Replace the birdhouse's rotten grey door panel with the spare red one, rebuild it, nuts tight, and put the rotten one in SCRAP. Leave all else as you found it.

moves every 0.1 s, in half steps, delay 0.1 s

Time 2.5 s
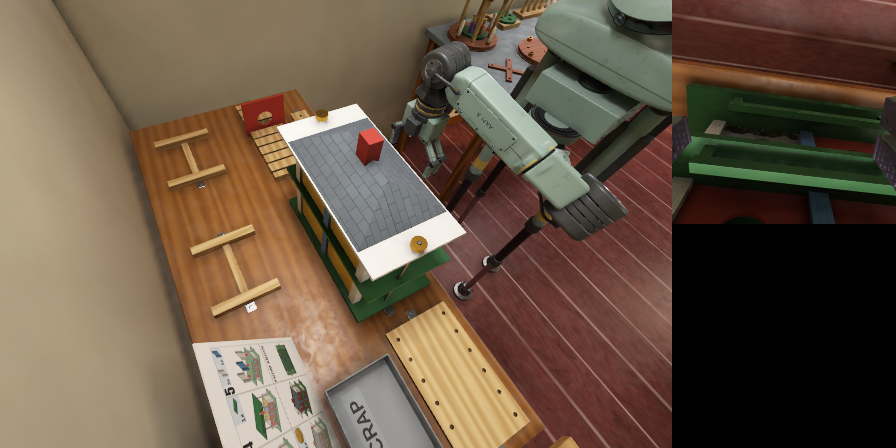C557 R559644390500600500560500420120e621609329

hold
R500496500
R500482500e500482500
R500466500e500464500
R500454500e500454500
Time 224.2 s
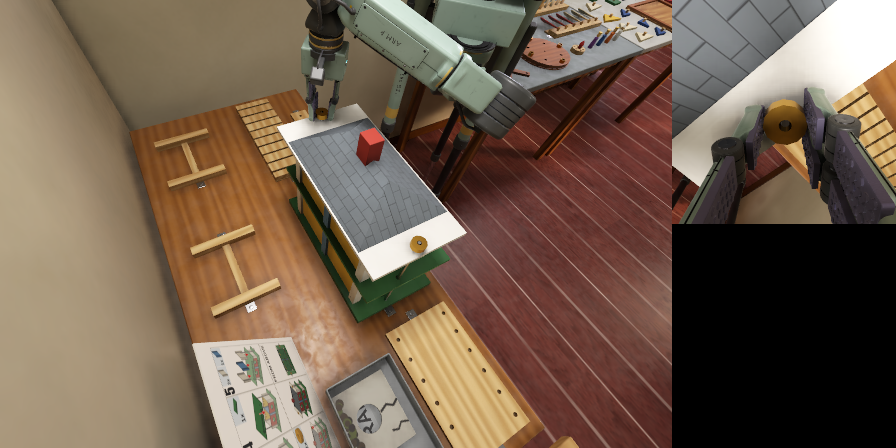C557 R502617396500600500404500528027e582589371

R503500501500610500500e500500500
R503500501500610500500e503496501
R503500501500610500500e500502500
R503500501500608500500e503498501
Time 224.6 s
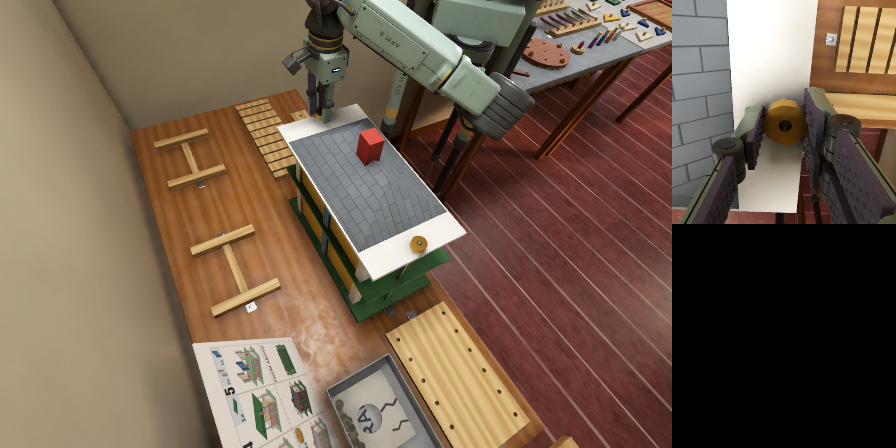C557 R501617396499600500466499594027e582590371

R503500501500612500500e500500500
R503500501499612498500e502500499
R504500500499610498500e503496501
R504500500500612500500e502500499
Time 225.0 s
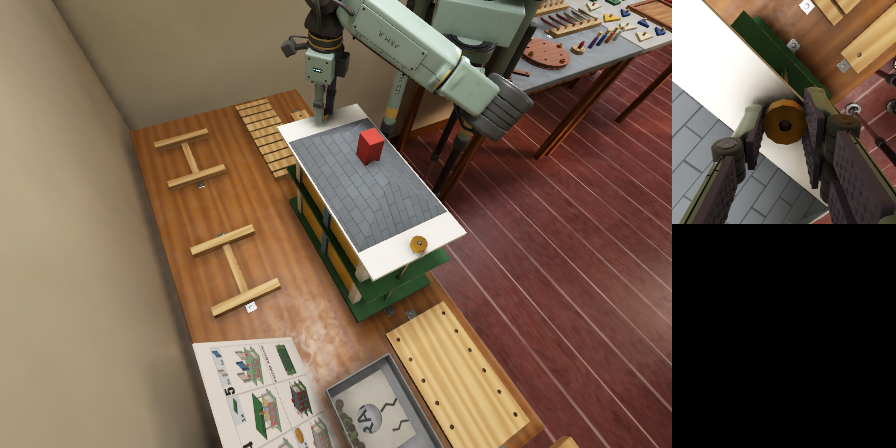C557 R501618396500600501548500588027e582590371

R504500500500610500500e507496501
R504500500497610499500e503498501
R504500500497610499500e500500500
R504500498500610500500e504498500
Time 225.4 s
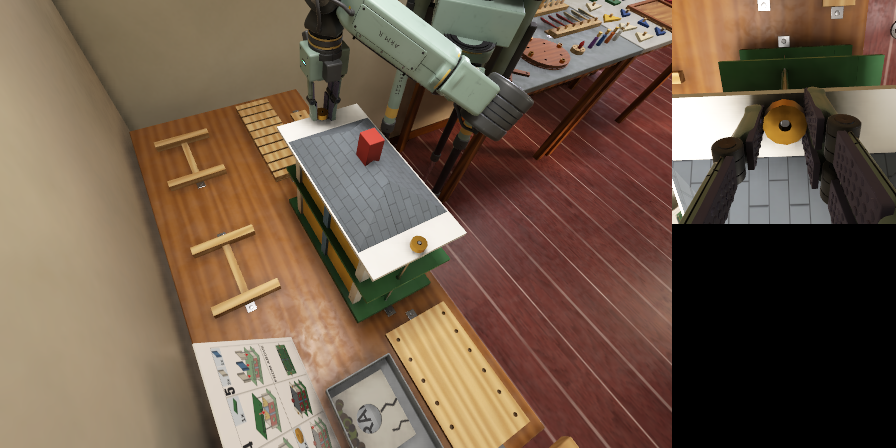C557 R501618396500600500597500525027e581590371

R504500498500612500500e502500499
R504500498498612501500e505496502
R504500498498612501500e504498500
R504500498498610501500e500500500
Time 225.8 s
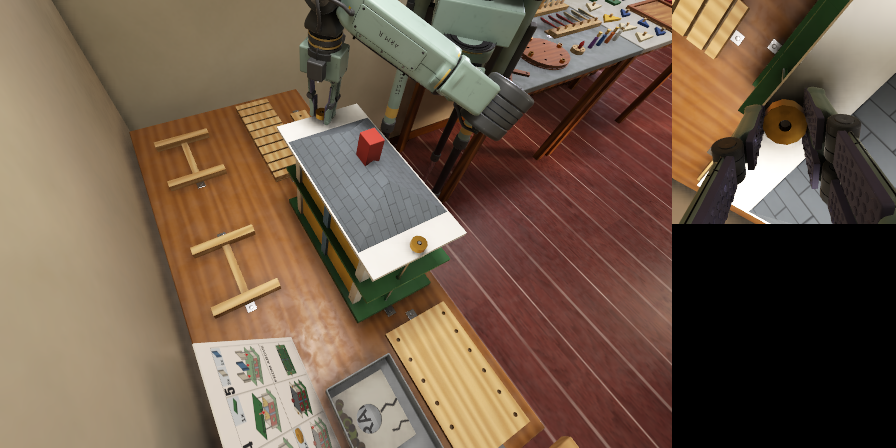C557 R501618396500600501589501454027e582590371

R504500498500612500500e504496500
R503500497500612500500e502502499
R503500497498602501510
R503500497498566501500
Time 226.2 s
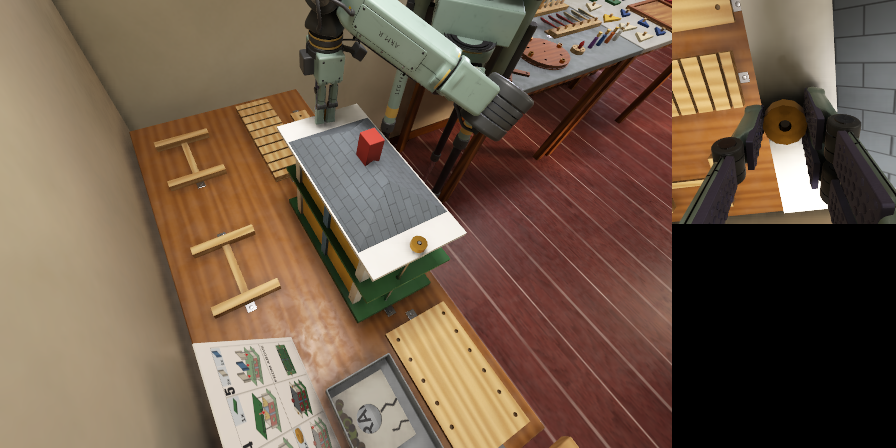C557 R502618396500600501525501403027e582590370

R501500497500518500500
R500500500500460500500
R501500502500414500500
R501500502500394500500e523452518
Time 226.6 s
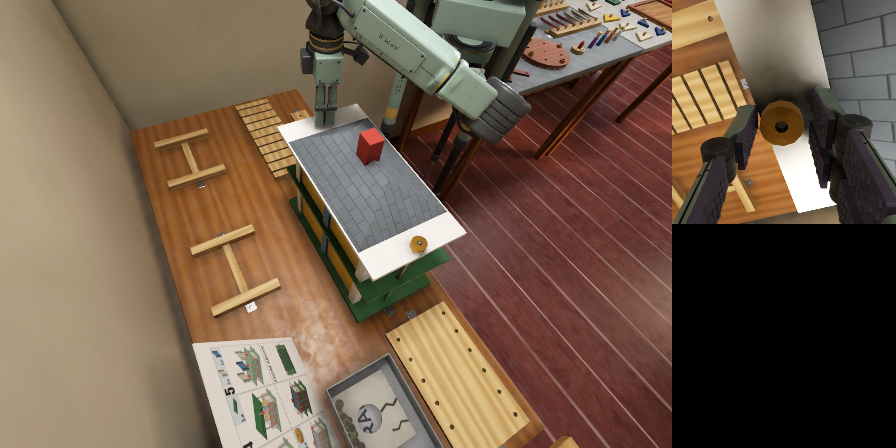C557 R502618396500600500538500407038e582590371

R500500500500390500500
R499500498500390500500
R500500500501392502500e509482509
R500498500501390502500e499506498
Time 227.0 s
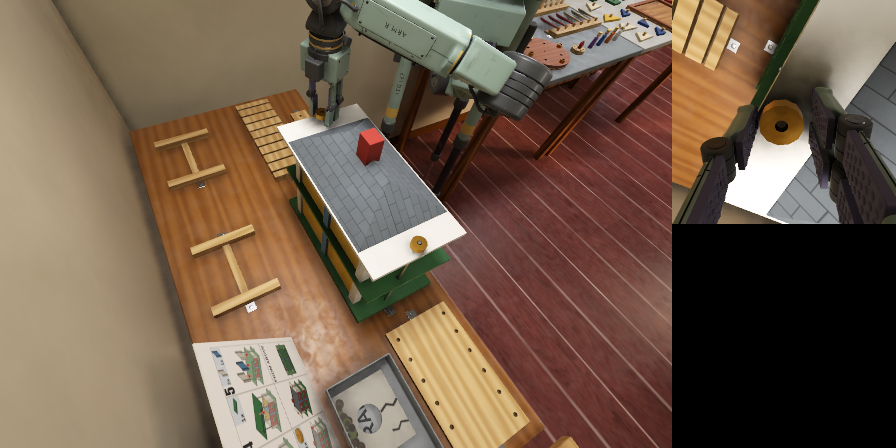C557 R502618396500600500594500466037e586581374

R500500500502390499500e499504498
R500500500502388499500e501498502
R500500500500388500500e500500500
R500500500500388500500e500502500
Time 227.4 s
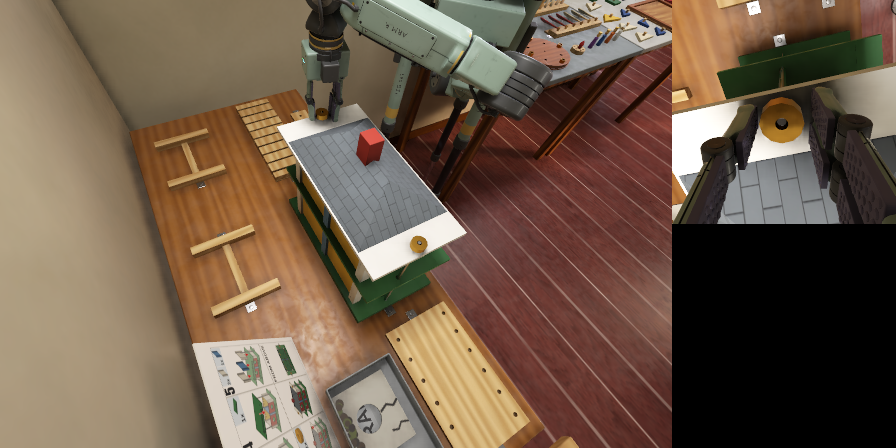C557 R502618396500600500588500547037e586582374

R500500500500390500500e500500500
R500500500500390500500e499502498
R500500500500392500500e503496501
R500500500500390500500e501498502
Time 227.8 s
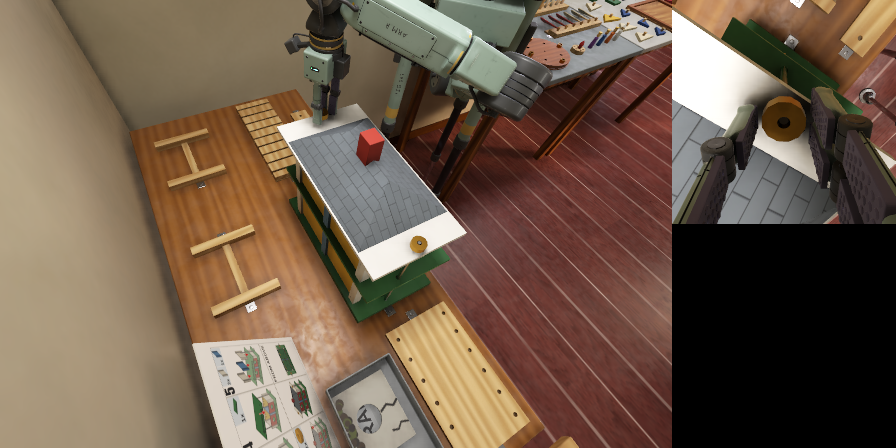C557 R502618396500600500534500594037e586582374

R500500500500390500500e499504498
R500500500500388500500e500498500
R500500500500390500500e500500500
R500500500500390500500e497506497
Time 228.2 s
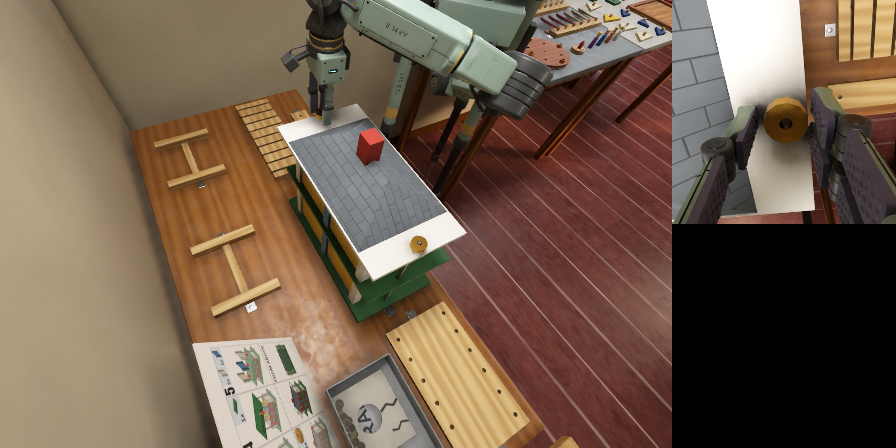C557 R502618396500600500454500589037e586581374

R500500500500388500500e500500500
R500500500500390500500e500500500
R500500500500390500500e501496502
R500500500500388500500e501498502
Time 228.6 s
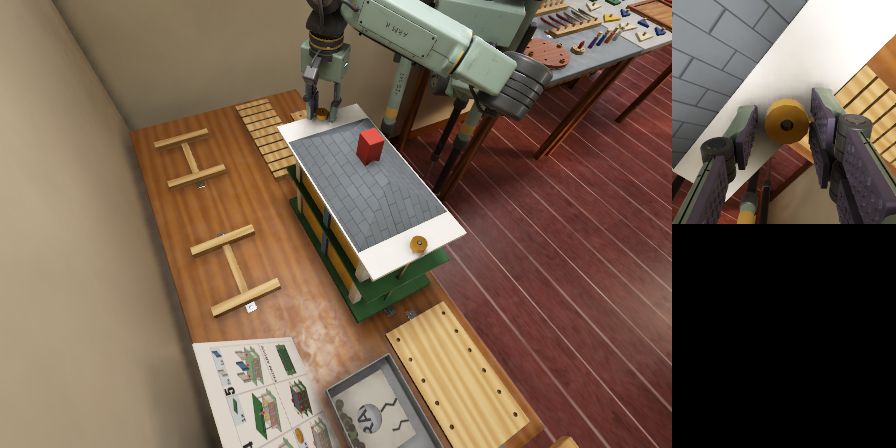C557 R502618396500600500403500526037e586582374

R500500500500388500500e499504498
R500500500500392500500e503494503
R500500500500396500486
R500500500500432500500
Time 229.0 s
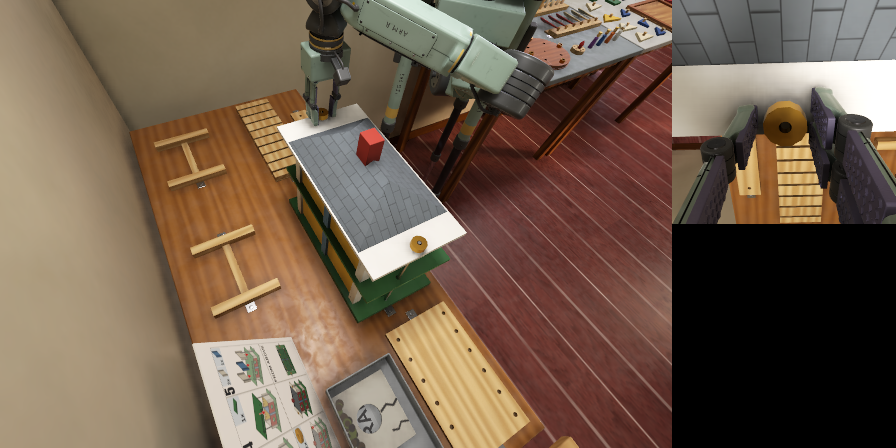C557 R502618396500600500416500446037e586581375

R500500500500474500500
R500500500
hold
hold
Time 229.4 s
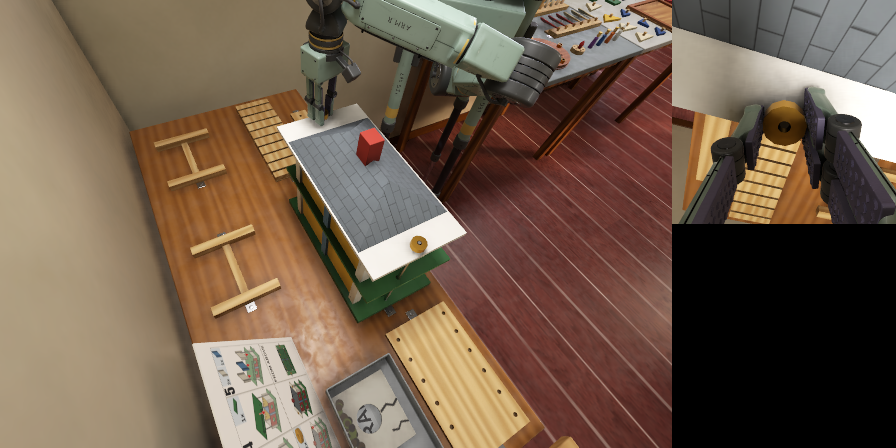C557 R502618396500600500429500429028e588577377

R500500500500546500494
R500500500500594500500e484546474
R500500500500610500500
R501500502500610500500
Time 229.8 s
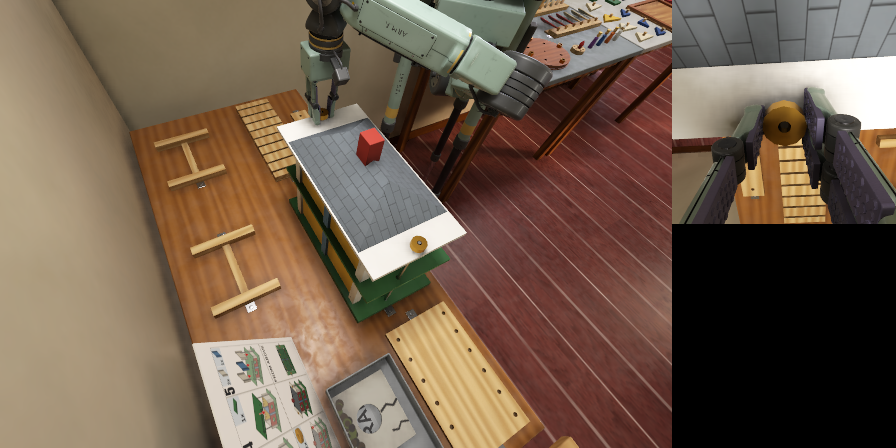C557 R502618396500600500406500467027e586582374

R501500502500612500500
R503500501502610499500e489526490
R503500501502610499500e496512495
R503500501500612500500e499504498
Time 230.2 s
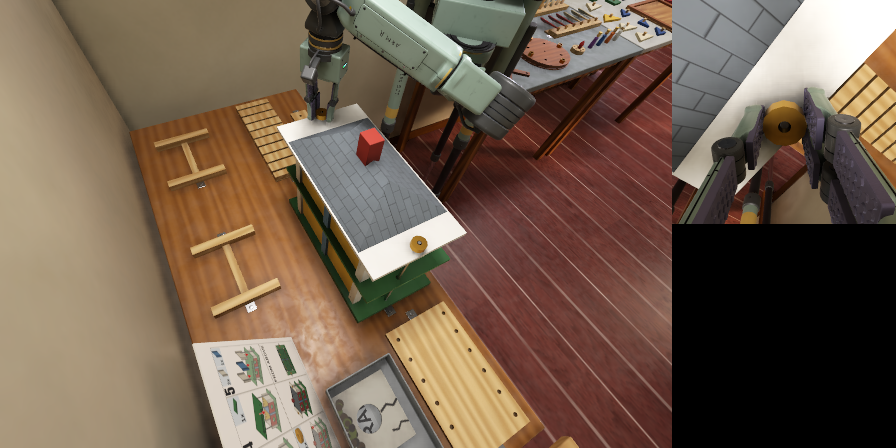C557 R501618396500600500412499547027e582590371

R503500503500612500500e503498501
R503500503500612500500e500502500
R504500500499608498500e503498501
R504500500499610498500e500500500
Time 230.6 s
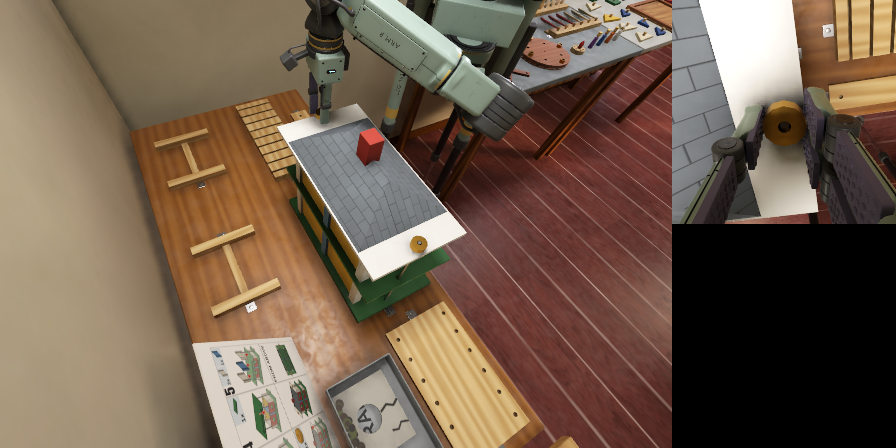C557 R501618396499600500486500599027e582590371

R504500500499610498500e502500499
R504500500499612498500e503496501
R506500499497610499500e502500499
R505500498497612499500e504496500
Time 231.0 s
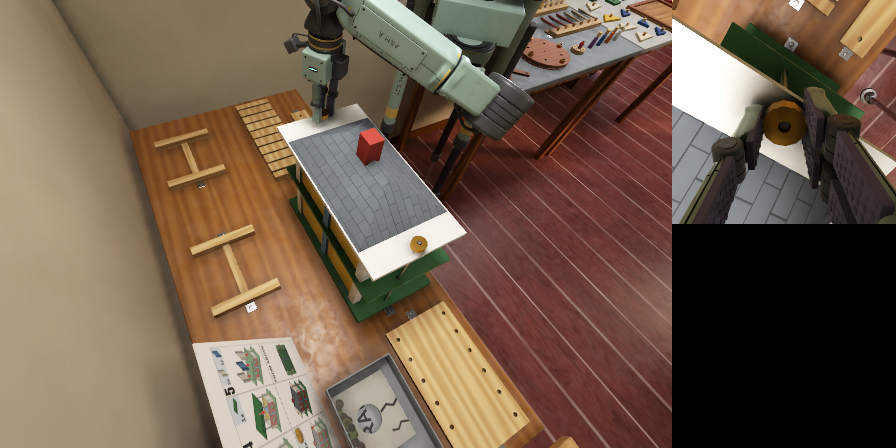C557 R501618396499600501555500583027e582590371

R505500498499612498500e503498501
R505500498499612498500e503498501
R504500498497610499500e503496501
R503500497498608501500e502500499
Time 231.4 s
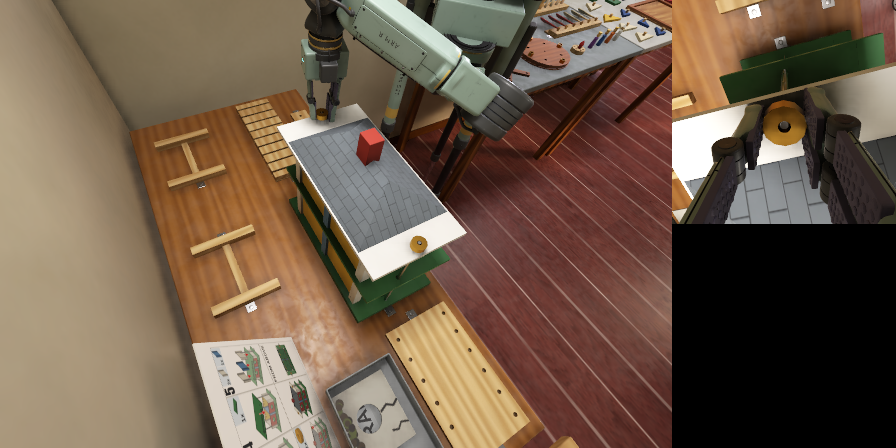C557 R501618397500600501600500503027e582590371

R503500497498610501500e507496501
R503500497498610501500e503498501
R503500497498610501500e502500499
R503500497500610500500e503498501
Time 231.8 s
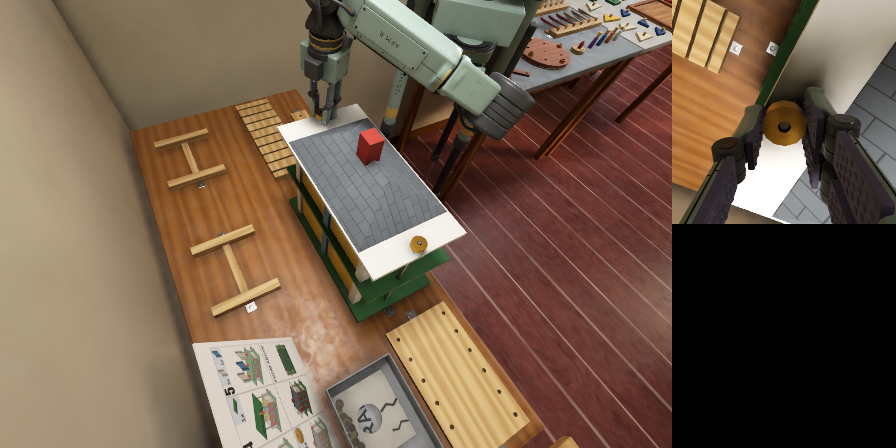C557 R502618396500600500569501428027e582590370

R501500497500610500500e500502500
R501500497498602501510
R501500497498568501500
R501500497500518500500
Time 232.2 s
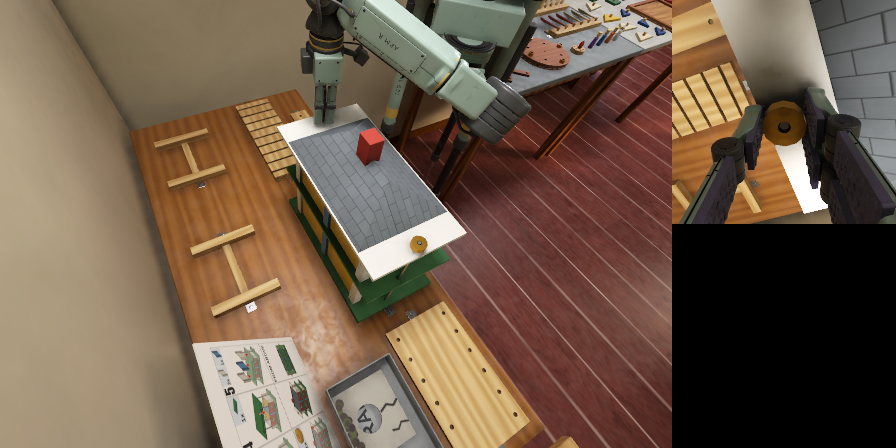C557 R502618396500600500511500401029e581592370

R500500500500460500500
R500500500500412500500
R500500500500394500500
R500500500500392500500e522450521
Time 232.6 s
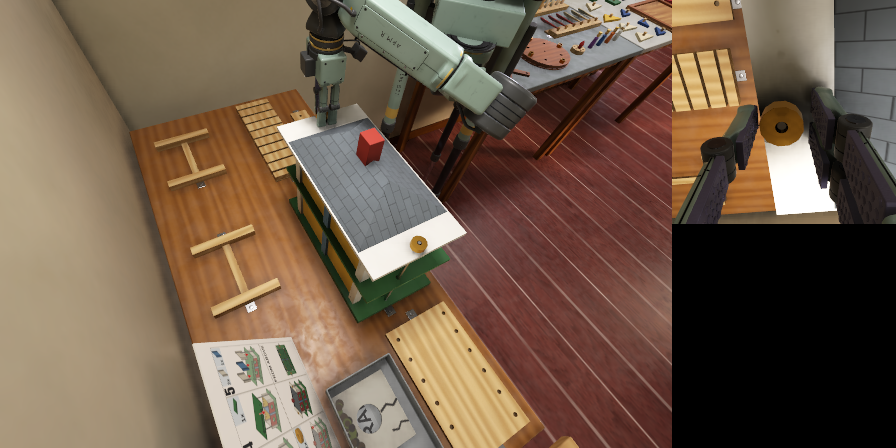C557 R502618396500600500547500412037e583590371

R500500500500388500500
R501498502500388500500e509478511
R500500500501390502500e498510496
R499500498501390502500e499506498
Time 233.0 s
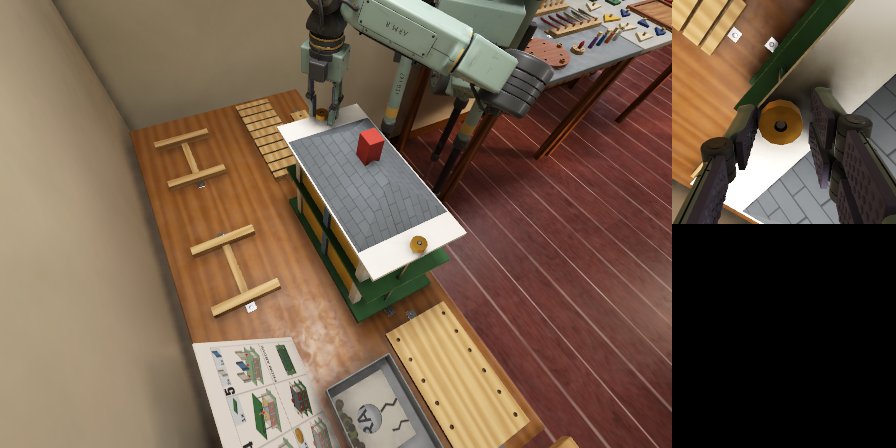C557 R502618396500600500597500476037e586581375

R500500500502390499500e501496502
R501500502500388500500e500498500
R498500501500390500500e499502498
R500500500500388500500e499502498
